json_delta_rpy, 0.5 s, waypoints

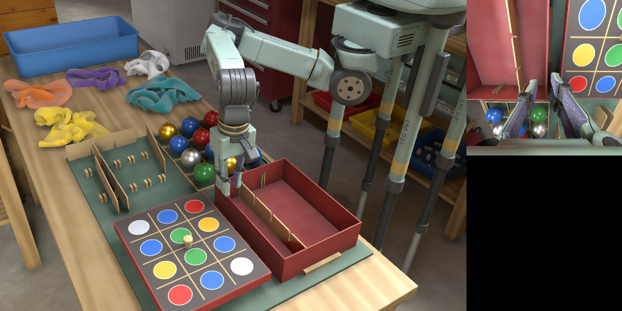R 664 105 122, 0 -5 -100, 100 1 0, 24. Base. Camera 1076 776 751, -43 -69 -58, -86 52 2

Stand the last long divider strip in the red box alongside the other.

{"arm": {"position": {"x": 103.0, "y": -172.6, "z": -0.3}, "rotation": {"roll": 2.7, "pitch": -0.2, "yaw": 0.0}}, "base": {"forward": -0.1, "left": 0.1, "turn_left": 0.0}}
